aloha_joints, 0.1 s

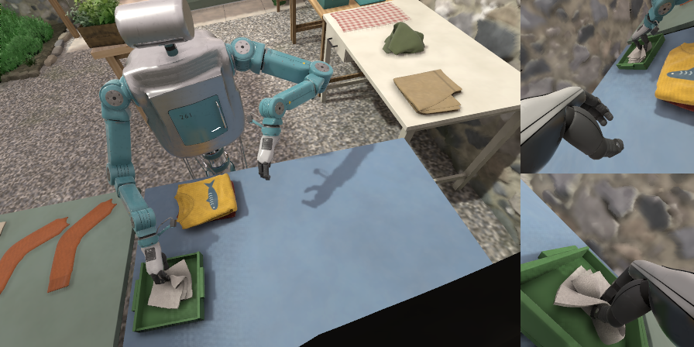R joints 26 27 -21 89 4 -51 35, 602 -302 47, 28 -4 -96, 95 -14 29, 6, tips 19 28 125, 17 50 125, 3 46 125. L joints 64 57 -62 130 54 -67 36, 439 162 203, 4 -2 -100, -83 56 -5, 36, tips 15 -21 124, 21 -72 125, 4 -73 125. Torso joints 336. Base. Camera 988 15 938, -59 13 -80, 36 92 -12
[1.110, 0.997, -1.085, 2.267, 0.942, -1.178, 0.628, 0.38, 0.015, -0.021, 0.124, 0.021, -0.072, 0.125, 0.004, -0.073, 0.125, 0.455, 0.474, -0.375, 1.547, 0.072, -0.894, 0.609, 0.06, 0.019, 0.028, 0.125, 0.017, 0.050, 0.125, 0.003, 0.046, 0.125, 0.336, 0.000, 0.000, 0.000]

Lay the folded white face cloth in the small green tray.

[1.110, 0.996, -1.086, 2.266, 0.942, -1.179, 0.628, 0.38, 0.015, -0.021, 0.124, 0.021, -0.072, 0.125, 0.004, -0.073, 0.125, 0.436, 0.462, -0.372, 1.547, 0.035, -0.882, 0.627, 0.01, 0.018, 0.051, 0.118, 0.019, 0.035, 0.119, 0.004, 0.040, 0.122, 0.336, 0.000, 0.000, 0.000]
